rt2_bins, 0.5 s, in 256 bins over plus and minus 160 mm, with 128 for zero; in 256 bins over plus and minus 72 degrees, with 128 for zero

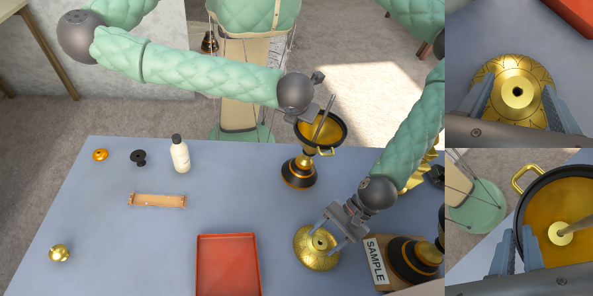R 627 21 265, -42 39 -82, 67 74 1, 11. L 942 41 61, 29 -58 -76, -89 -45 0, 62. Base. Camera 1137 -276 792, -62 7 -78, 12 99 0

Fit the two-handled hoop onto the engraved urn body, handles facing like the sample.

0 128 128 125 128 128 128 255 129 126 124 128 128 128 112 128 128 128
